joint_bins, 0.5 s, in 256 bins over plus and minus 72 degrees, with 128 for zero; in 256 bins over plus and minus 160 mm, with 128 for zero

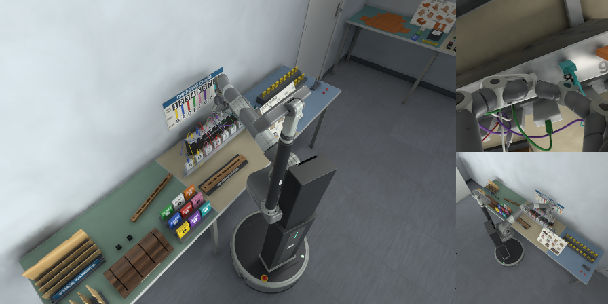R joints -15 64 -35 52 10 81 56, 807 0 152, 5 0 -100, -6 -100 -1, 7, tips 0 -17 155, 30 120 161, 0 13 159, -30 121 161. Torso joints 797. Base. Camera -527 623 1442, 58 -29 -76, -45 -89 0

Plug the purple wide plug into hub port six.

128 129 128 127 128 128 128 0 128 129 127 128 119 134 128 127 127 128 120 134 128 128 128 128
